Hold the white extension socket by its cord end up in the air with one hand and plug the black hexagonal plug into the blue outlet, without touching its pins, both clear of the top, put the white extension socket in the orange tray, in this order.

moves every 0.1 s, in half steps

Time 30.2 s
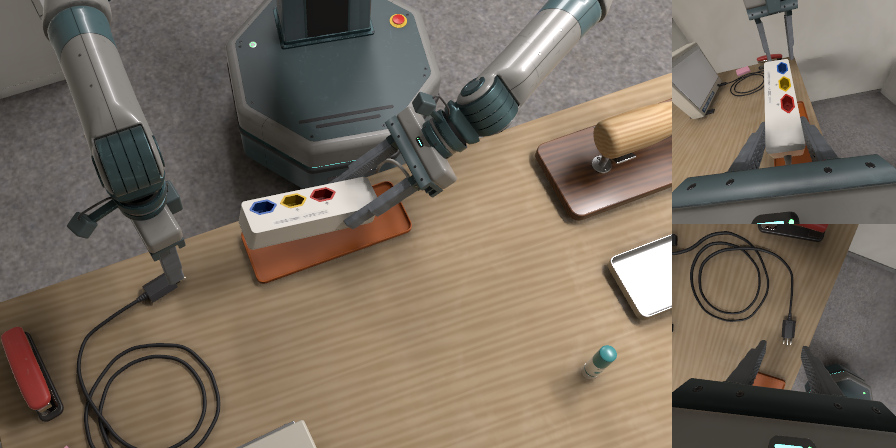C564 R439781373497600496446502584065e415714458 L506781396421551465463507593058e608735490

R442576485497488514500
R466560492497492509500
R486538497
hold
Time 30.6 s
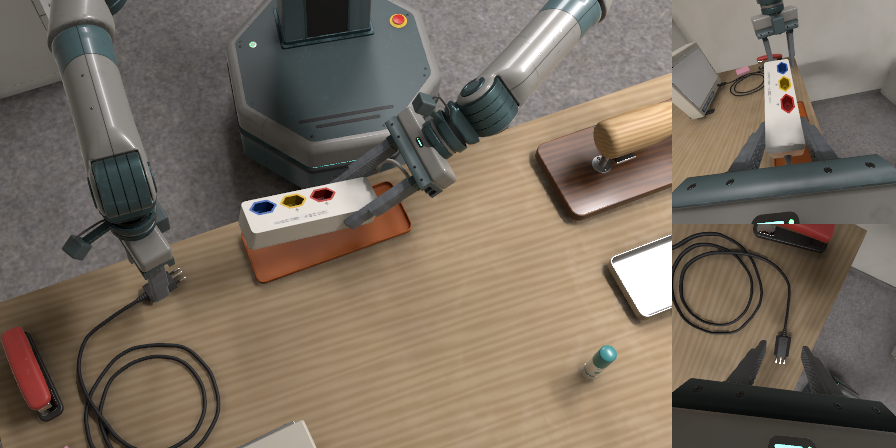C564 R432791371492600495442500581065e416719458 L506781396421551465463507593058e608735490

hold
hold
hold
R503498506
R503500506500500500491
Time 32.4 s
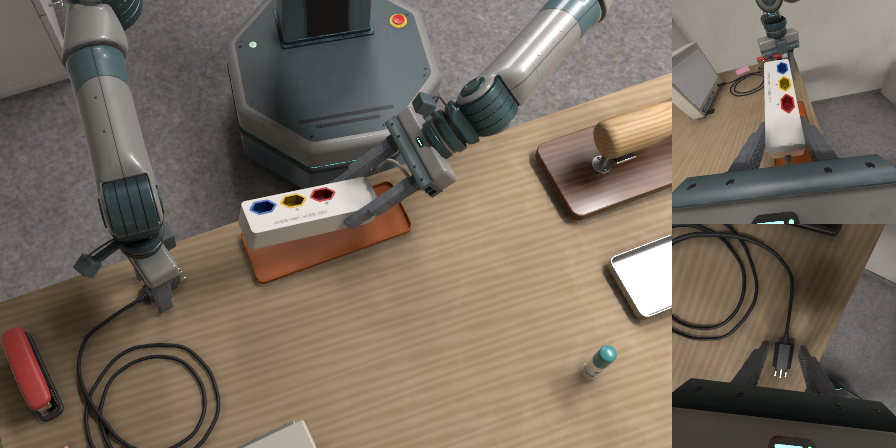C564 R432804370492600494442500581056e419727457 L506781396421551465463507593058e608735490

R503496506500500500460
R501496504500500500460
R501496504499500501490
R501496504499500501490
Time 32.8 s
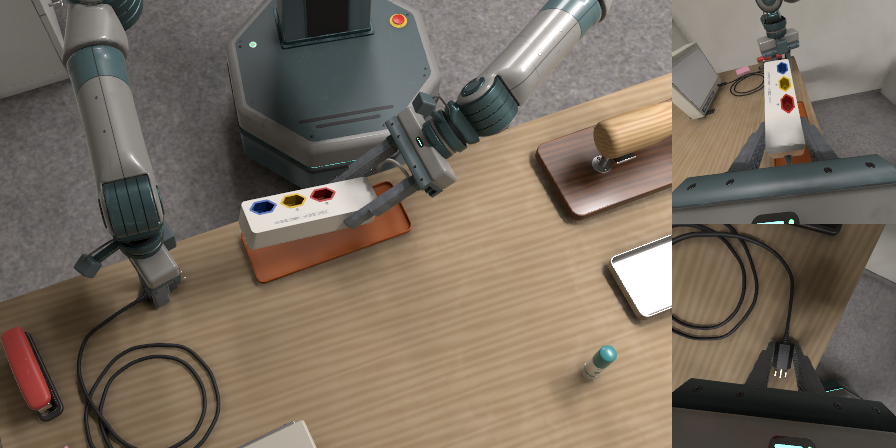C564 R432804370492600495442500581034e420727457 L506781396421551465463507593058e608735490

R500496506500500500490
R500496506500500500500
hold
hold
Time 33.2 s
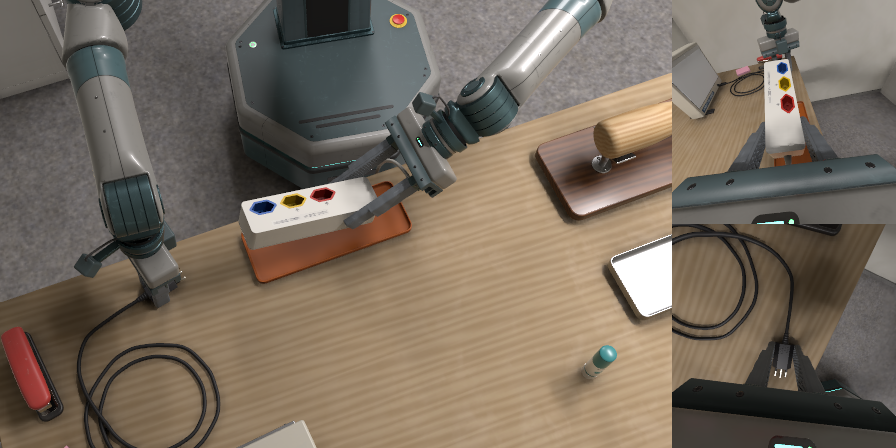C564 R432804370492600494442500581034e419727457 L506781396421551465463507593058e608735490

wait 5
R503494506
R504494507
hold
hold
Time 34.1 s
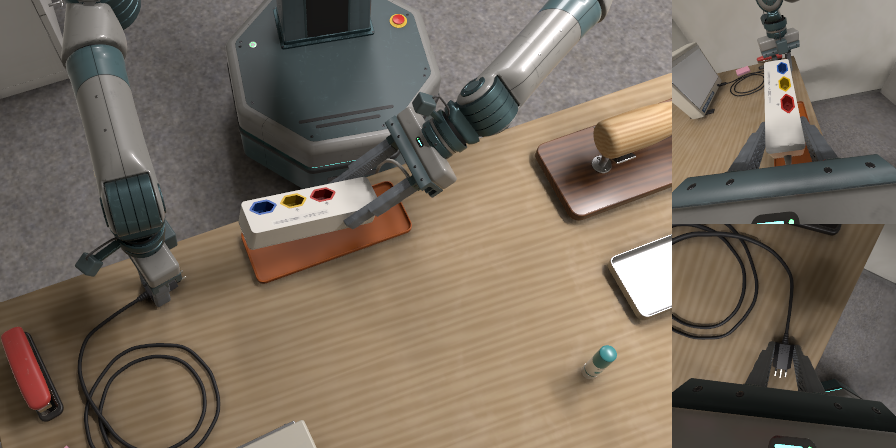C564 R433804370492600494442500581034e419727457 L506781396421551465463507593058e608735490

hold
R501488504 L501494504503500500500
R501476504499498501500 L503490506506500497500
R507454504493494502500e480476503 L503482508513502496500
R514434505486490503500e455462509 L504476510518502493500
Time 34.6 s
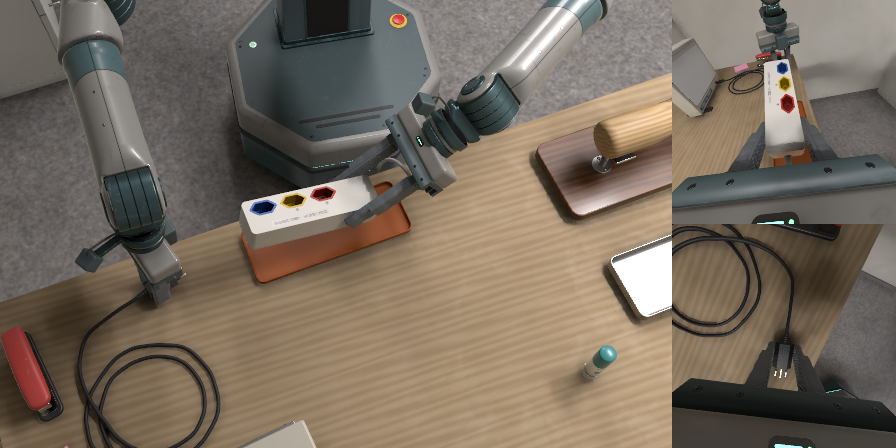C564 R433800370491599492440501580034e417725458 L506780397422554467463503593058e607733489

R523414505475482506500 L503472514527502490500e470452479
R534400508466474509500 L505466515531502488500e461442477
R543390508458468512500 L506464517532502487500
R550384509454464514500 L507466515531502488500
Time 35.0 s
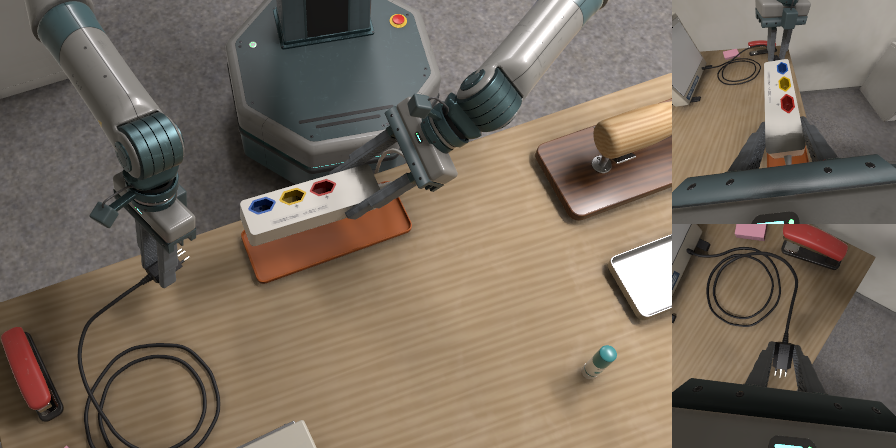C564 R438785371488595471429512570034e403716462 L506775399426564479464490593058e603724486

R555380509451460514500 L506474514525502491500
R558378509448458514500 L504480510517500494500
R558386509447458515500 L503488506508500497500
R560396510447458515500 L503490506
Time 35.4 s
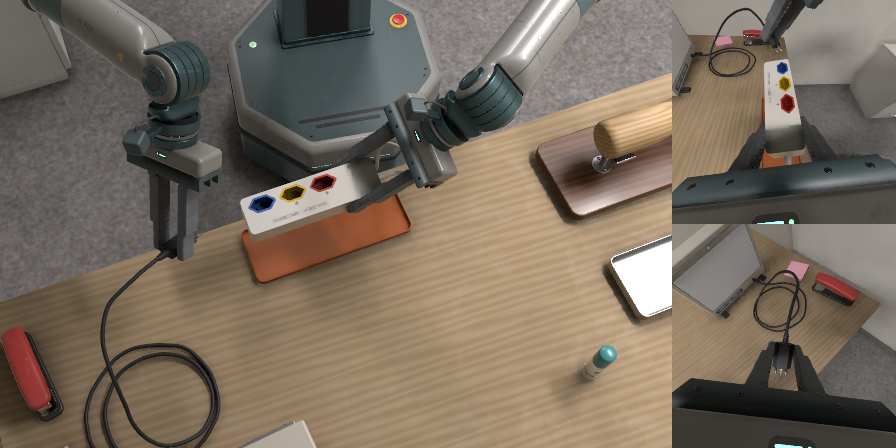C564 R447766371490581442414522546034e392710468 L507773400429569486464482592058e598719484

R558412512447460515500
R558426515447458515500
R560436516445458514500
R560440519444458515500 L501496501
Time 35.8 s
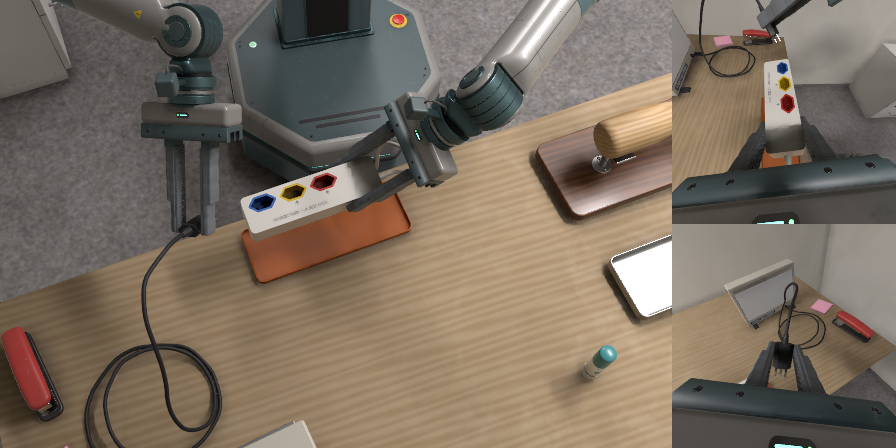C564 R456754373500560420404524517034e385709473 L507773400429569486464482592058e598719484

R563444522444458515500
R563448524445458516500
R566462533447458515500
R567476540447458515500
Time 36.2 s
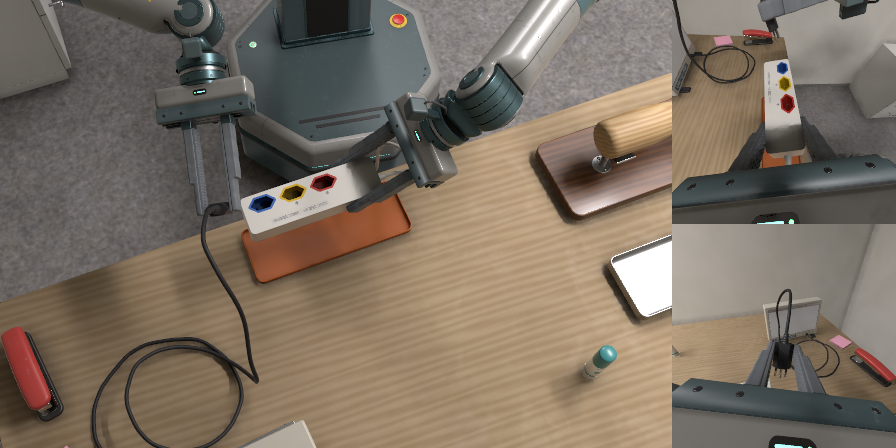C564 R466747377516534407402516488034e380714476 L507773400429569486464482592058e598719483

R569496547448460514500e482554516
R566510550452464512500e487560513
R556518546462470511500
R540520536473480508500
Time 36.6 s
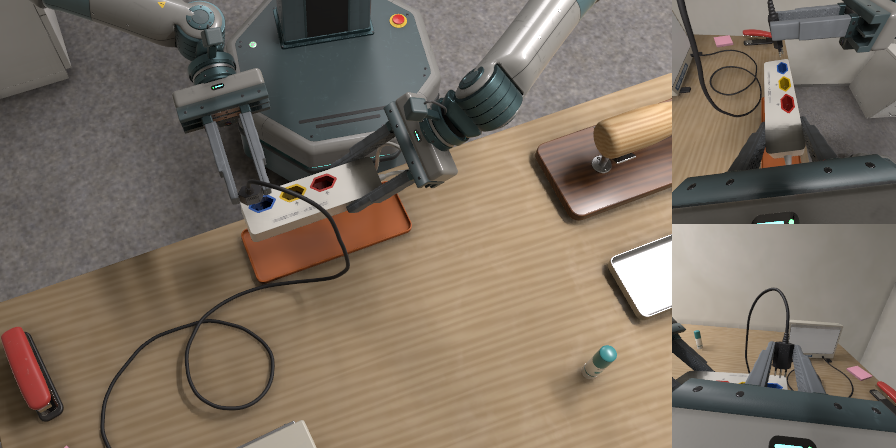C564 R476748384533512406405503467034e377723479 L507773400429569486464482592058e598719483

R523516525485488505500
R512512514
hold
hold
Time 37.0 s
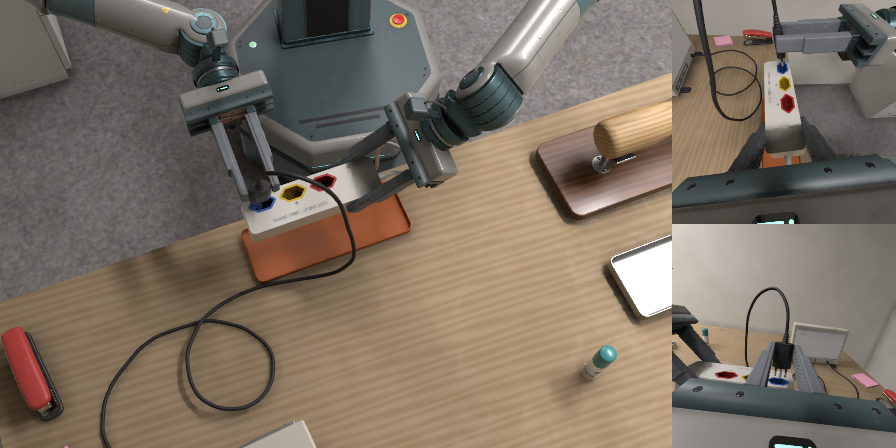C564 R478751386536508407407500464034e377727480 L507773400429569486464482592058e598719483

hold
hold
hold
R501498504499500499500
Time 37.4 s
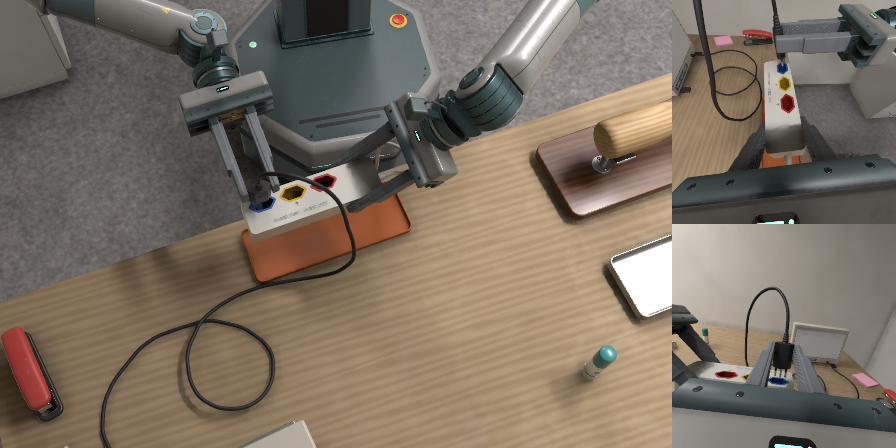C564 R478751386536508407407500464034e377727480 L507773400429569486464482592058e598719483

R501498501
hold
hold
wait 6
R501498504
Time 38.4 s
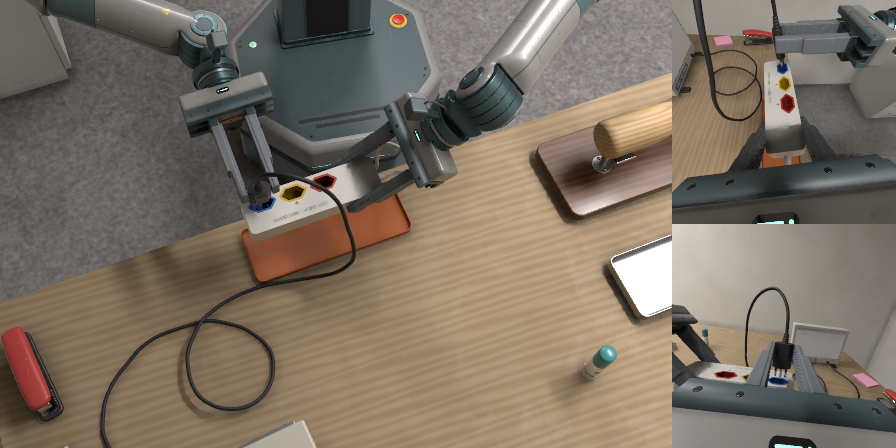C564 R478751385536508407407500464034e377727480 L507773400429569486464482592058e598719483

R503502506499498501500
R504508507
R506514508
R503520508500498500500
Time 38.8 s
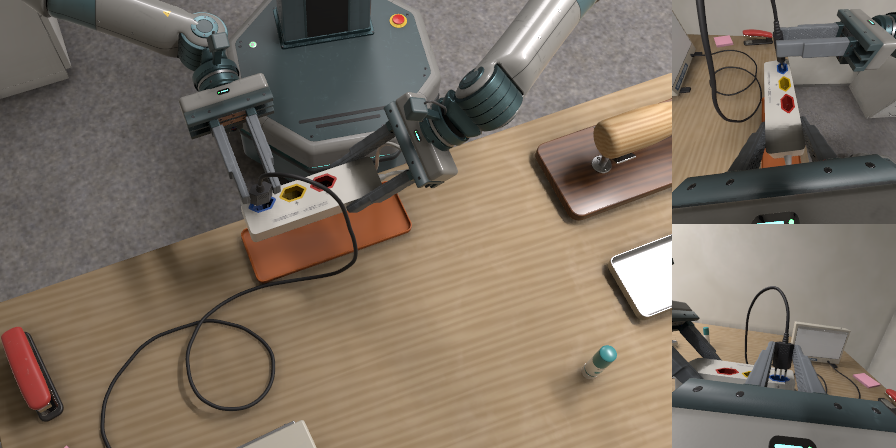C564 R478753386537507407407500463034e377728480 L507773400429569486464482592058e598719483

R503522508
R502520507
R502516507
R500512506
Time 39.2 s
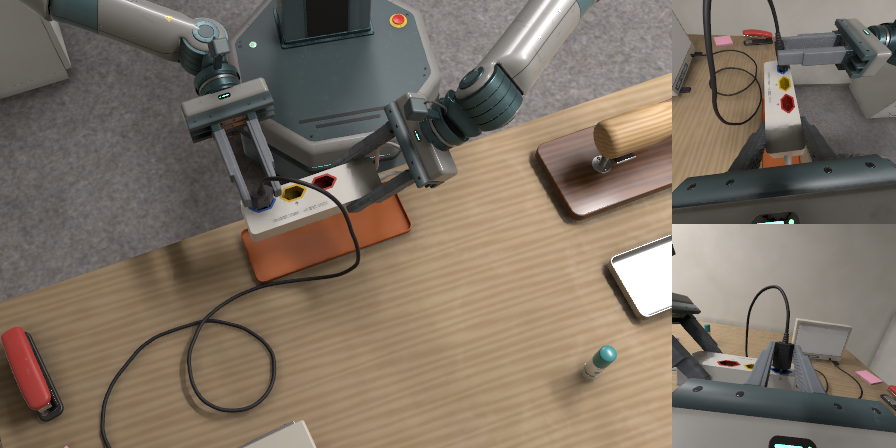C564 R478757387537508408407500463034e377730480 L507773400429569486464482592058e598719483

R500510506
R501510504
R501510504
R501510504
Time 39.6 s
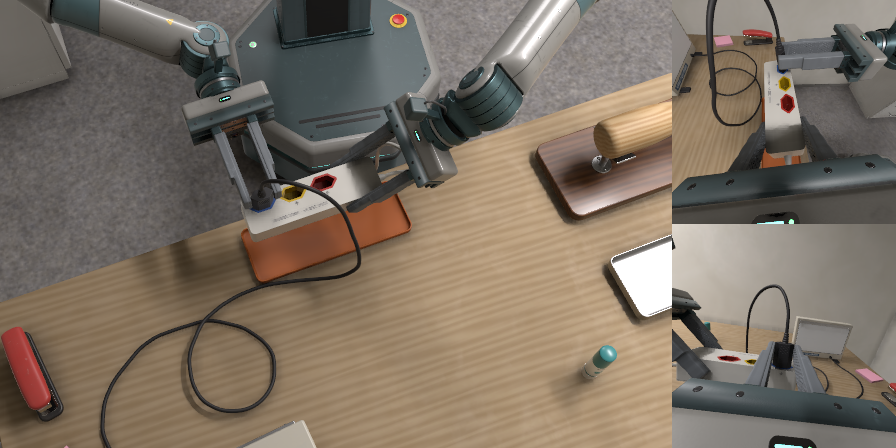C564 R478759387537508408407500463034e377732480 L507773400429569486464482592058e598719483

R500510506
hold
R501504504
R501502504 L501494504500500503500
